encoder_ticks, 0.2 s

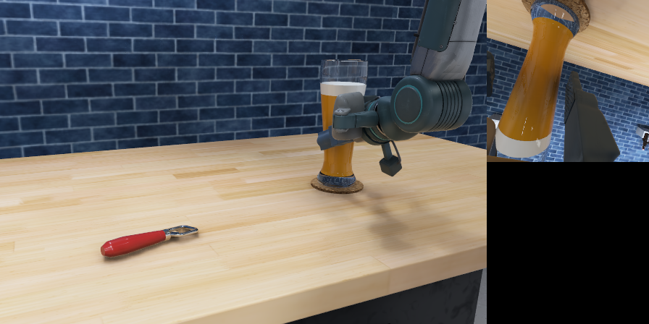R joints -1 57 113 1 -57 -1, 730 9 97, 92 0 -39, -1 100 -1, 90. Torso joints 360. Camera 56 470 269, 88 -39 -26, -40 -92 1
2036,2692,3333,2060,1398,2039,90,360

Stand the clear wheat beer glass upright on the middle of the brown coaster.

2034,2633,3406,2063,1445,2037,90,360
